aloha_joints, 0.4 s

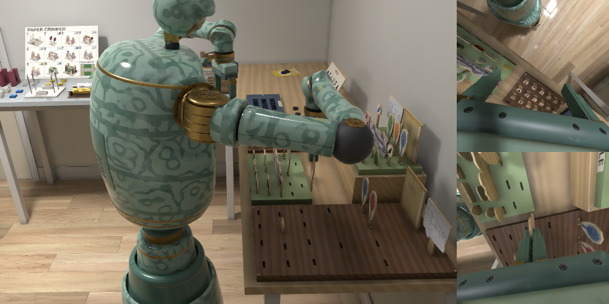R joints 91 46 -84 121 -132 115 -29, 414 -179 148, 0 0 -100, 91 -42 0, 3. L joints 113 61 -90 141 -113 113 -137, 320 222 220, 0 0 -100, 0 100 0, 110. Torso joints 307. Base. Camera -249 -1078 748, 36 81 -47, 91 -42 -2
[1.971, 1.064, -1.575, 2.464, -1.970, 1.970, -2.383, 1.00, 1.596, 0.806, -1.461, 2.109, -2.297, 2.006, -0.509, 0.02, 0.307, 0.000, 0.000, 0.000]

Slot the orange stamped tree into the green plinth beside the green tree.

[1.970, 1.063, -1.574, 2.464, -1.969, 1.969, -2.381, 1.00, 1.563, 0.519, -1.481, 2.010, -2.353, 2.006, -0.326, 0.00, 0.307, 0.000, 0.000, 0.000]
